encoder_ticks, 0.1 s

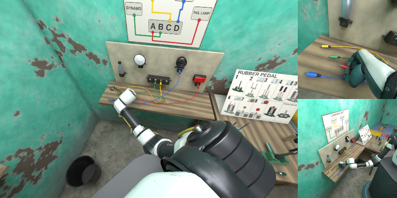R joints 20 0 80 -25 -59 71, 591 -289 -1, 37 18 -91, 53 -85 5, 0, tips 18 34 106, 19 55 108, 7 43 66, -10 40 59, -21 40 54. Torso joints 342. Base. Head -41 48. Camera 70 -54 639, 48 -43 -76, -65 -76 2
2276,2053,2964,1764,1376,2853,0,18,34,106,19,55,108,7,43,66,-10,40,59,-21,40,54,342,0,0,2048,1586,2595

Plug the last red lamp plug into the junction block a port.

2272,2032,2994,1686,1346,2933,0,19,43,102,21,45,103,7,43,64,-10,41,57,-21,41,53,342,0,0,2048,1586,2595
